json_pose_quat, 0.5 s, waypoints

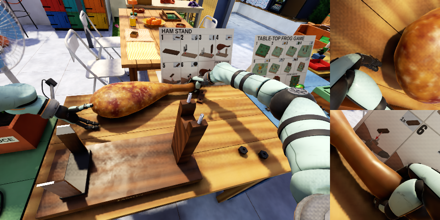R 692 -412 12, 2 22 -98, 99 12 5, 3, tips 15 31 101, 18 51 102, 4 42 101. L 592 61 70, -20 -97 -10, -7 -8 99, 81, tips 13 19 99, 17 -97 100, 3 -98 101. Base. Head -21 34. Camera 198 -33 478, 62 -30 -72, -35 -93 8
{"right": {"position": [0.692, -0.412, 0.012], "rotation": [0.066, -0.659, -0.744, -0.090], "gripper": 0.003, "thumb": [0.015, 0.031, 0.101], "index": [0.018, 0.051, 0.102], "middle": [0.004, 0.042, 0.101]}, "left": {"position": [0.592, 0.061, 0.070], "rotation": [0.670, 0.735, -0.094, -0.051], "gripper": 0.081, "thumb": [0.013, 0.019, 0.099], "index": [0.017, -0.097, 0.100], "middle": [0.003, -0.098, 0.101]}, "base": [0.000, 0.000, 0.000], "head": [-0.367, 0.592]}

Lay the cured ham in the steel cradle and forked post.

{"right": {"position": [0.693, -0.412, 0.013], "rotation": [0.061, -0.654, -0.749, -0.090], "gripper": 0.000, "thumb": [0.016, 0.061, 0.085], "index": [0.017, 0.029, 0.092], "middle": [0.004, 0.038, 0.099]}, "left": {"position": [0.610, 0.051, 0.068], "rotation": [0.671, 0.734, -0.096, -0.052], "thumb": [0.013, 0.018, 0.099], "index": [0.017, -0.097, 0.099], "middle": [0.004, -0.098, 0.100]}, "head": [-0.368, 0.594]}
